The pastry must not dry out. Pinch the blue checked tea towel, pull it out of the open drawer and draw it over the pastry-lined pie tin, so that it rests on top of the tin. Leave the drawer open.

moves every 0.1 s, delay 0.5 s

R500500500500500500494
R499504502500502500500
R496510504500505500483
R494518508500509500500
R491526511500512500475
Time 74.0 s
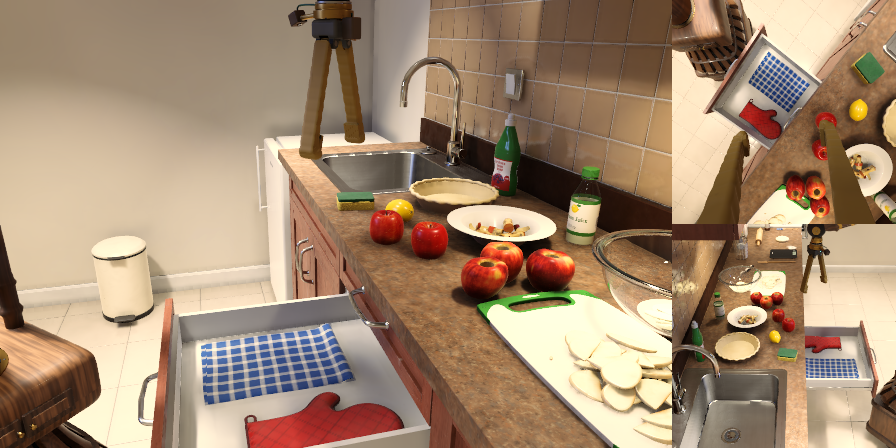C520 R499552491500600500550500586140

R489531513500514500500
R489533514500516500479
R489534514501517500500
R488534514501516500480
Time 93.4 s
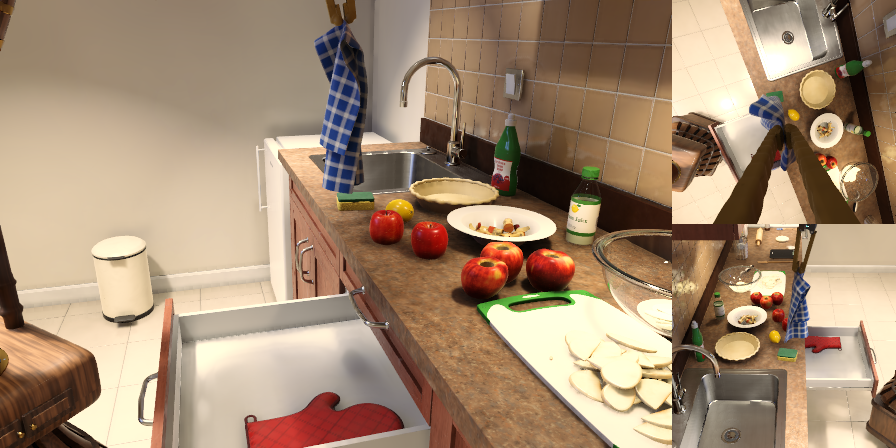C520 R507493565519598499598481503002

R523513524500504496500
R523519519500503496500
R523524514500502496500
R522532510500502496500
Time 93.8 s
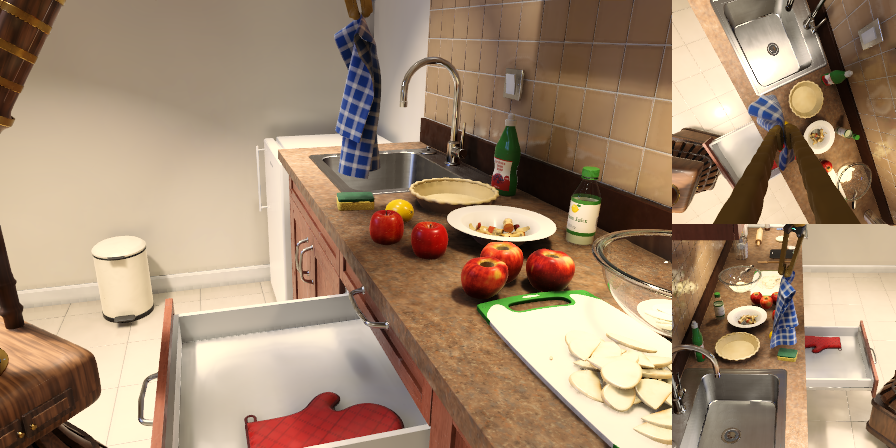C520 R517492583524597498597476494002

R521537505500501496500
R521540501500500496500
R522544498500500496500
R522546497500500496500
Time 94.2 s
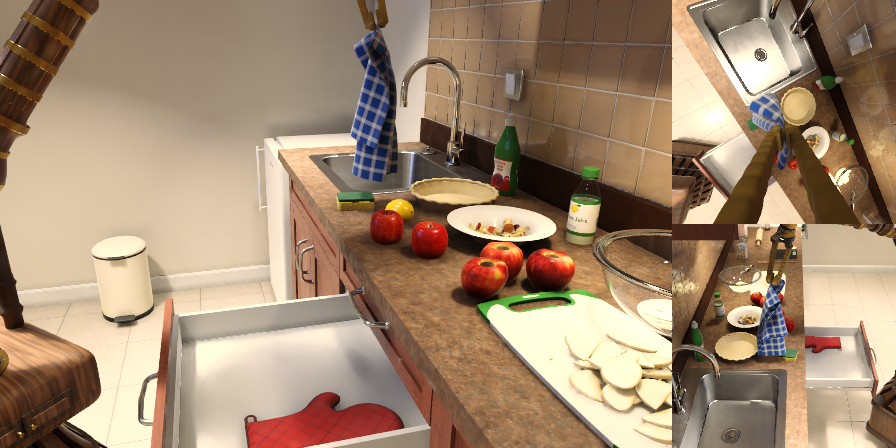C520 R528500592529596496595471490002

R522547497500500495500
R522547496500500496500
R521546497500500496500
R522546497500500496500
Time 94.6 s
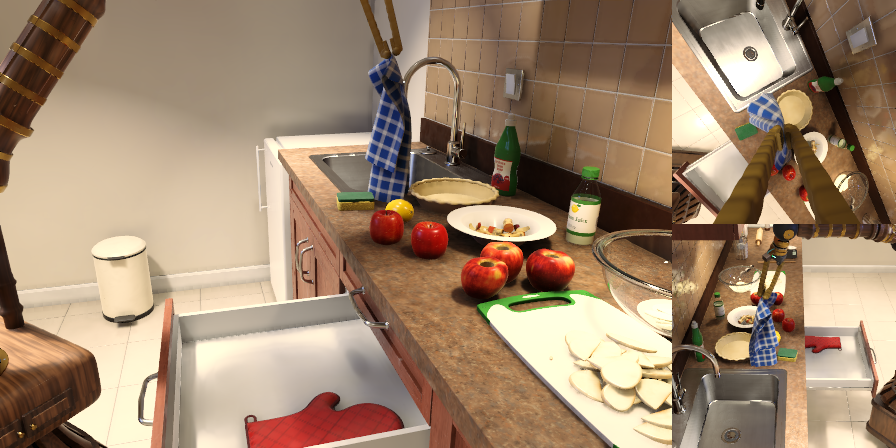C520 R537518593533594495593466489002

R522545497500500496500
R524544497500500496500
R526541496499500496500
R529538496499500496500
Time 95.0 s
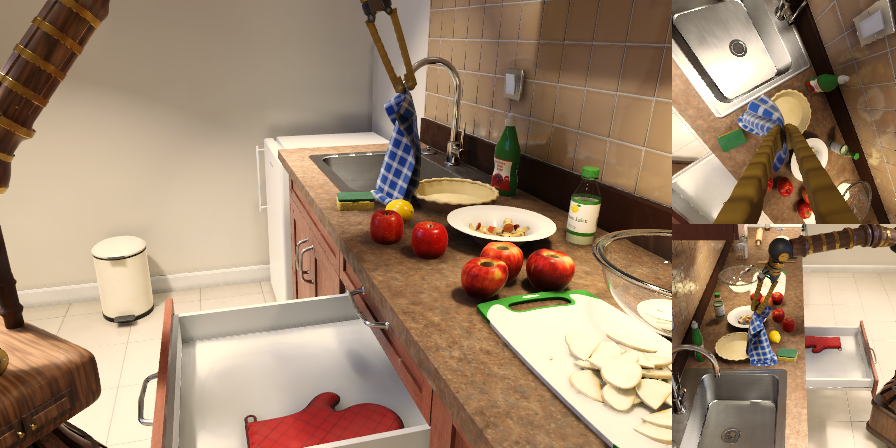C520 R547540592539592495591461488002

R532535495500500495500
R535532495500500495500
R537528495500500496500
R540525495500500496500
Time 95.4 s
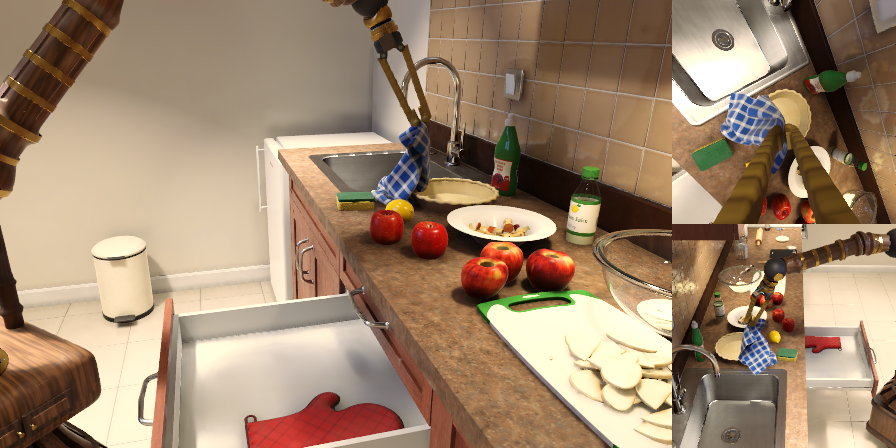C520 R558559590543590494589456489002

R543522494499499495500
R544518494499499495500
R544515494500500495500
R540511495500500496500
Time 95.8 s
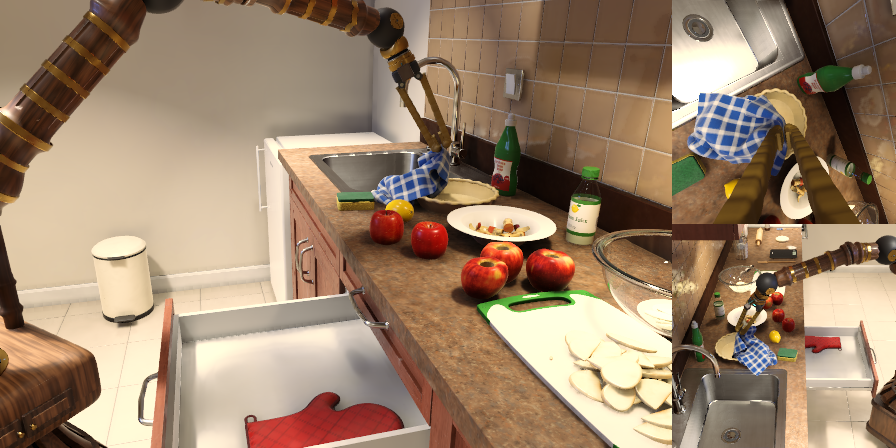C520 R573574588548587494587452489002

R536510495500500496500
R531509495500500496500
R526507496
R520504498499500497500
